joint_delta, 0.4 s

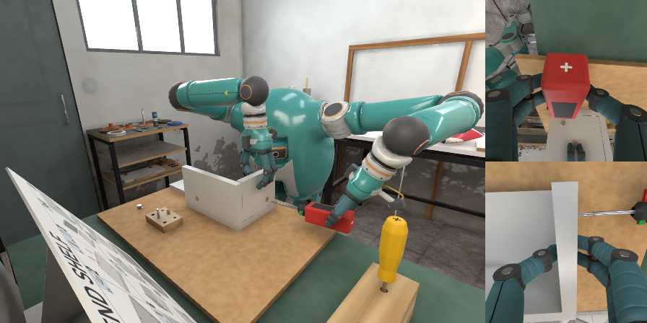R joints 130 24 -75 80 104 -91 3, 451 122 119, 2 4 -100, 15 99 4, 11, tips 0 -14 144, 12 14 146, -12 14 146. L joints 80 100 -53 102 -53 79 13, 450 328 71, -7 -47 -88, 99 -14 0, 36, tips 0 25 144, 12 -27 146, -12 -27 146. Torso joints 391. Base. Camera 1002 434 391, -79 -51 -32, -54 84 -3

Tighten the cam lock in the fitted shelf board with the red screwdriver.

R493495493498495505497489t500529484i500476489m500477490 L507495505508499502517485t500470487i500526491m500526491 B500500500
